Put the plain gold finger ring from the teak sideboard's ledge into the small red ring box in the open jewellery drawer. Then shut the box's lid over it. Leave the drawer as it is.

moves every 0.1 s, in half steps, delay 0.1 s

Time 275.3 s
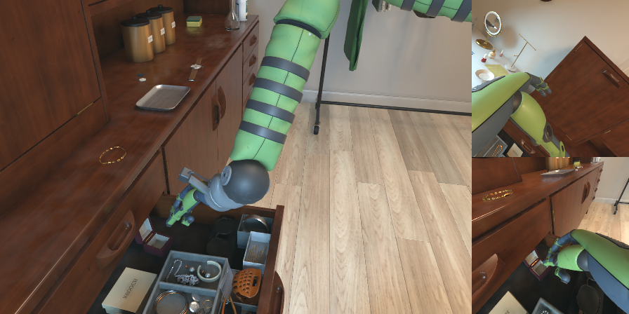C532 R467633390445583490493507599000t525562643i523574644m505523585e544510405 L483501324459532586590497544118t515527641i523390644m506390644e581432228

R474540505499500498500
R478534505
R484530503
R488526503
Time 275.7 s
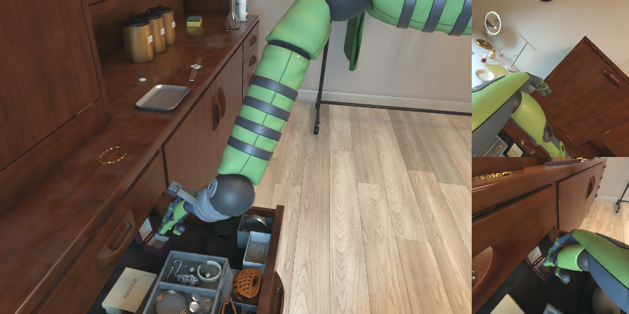C532 R462641392445583490493507599000t525562643i523574644m505523585e542518403 L483501324459532586590497544118t515527641i523390644m506390644e581432228

R493520503
R496516502
R499510503
R500506500
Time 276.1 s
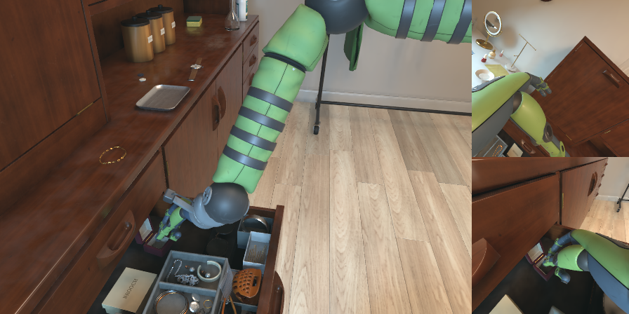C532 R460646392445583490493507599000t525562643i523574644m505523585e541523402 L483501324459532586590497544118t515527641i523390644m506390644e581432228

R500502500
hold
hold
hold
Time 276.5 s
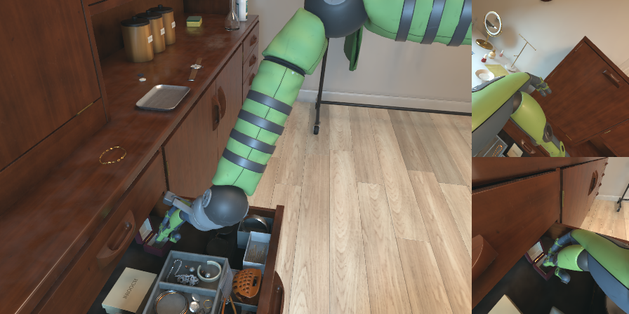C532 R460647392445583490493507599000t525562643i523574644m505523585e541524402 L483501324459532586590497544118t515527641i523390644m506390644e581432228

Rt500498501i500501500
hold
Rt500499500
hold
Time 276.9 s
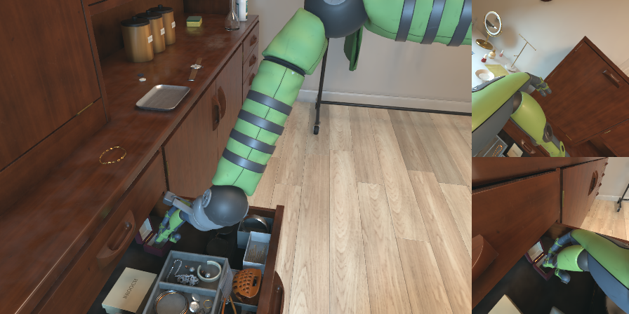C532 R460647392445583490493507599000t525560644i523575644m505523585e541524402 L483501324459532586590497544118t515527641i523390644m506390644e581432228

hold
Rt500498501
Rt500497501
Rt500499501
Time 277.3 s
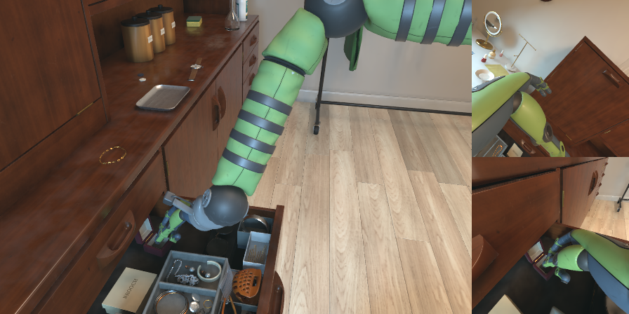C532 R460647392445583490493507599000t525559644i523575644m505523585e541524402 L483501324459532586590497544118t515527641i523390644m506390644e581432228

hold
hold
hold
hold
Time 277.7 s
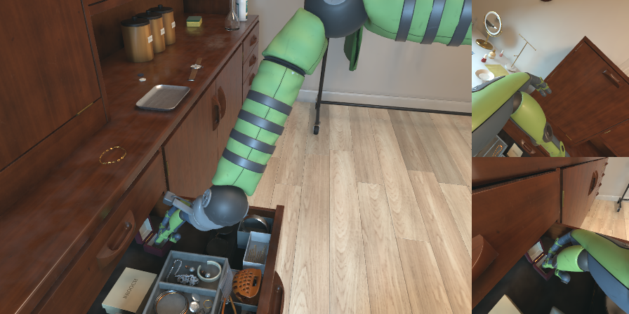C532 R460647392445583490493507599000t525558644i523575644m505523585e541524402 L483501324459532586590497544118t515527641i523390644m506390644e581432228

hold
hold
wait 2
R501498502t499494501
hold
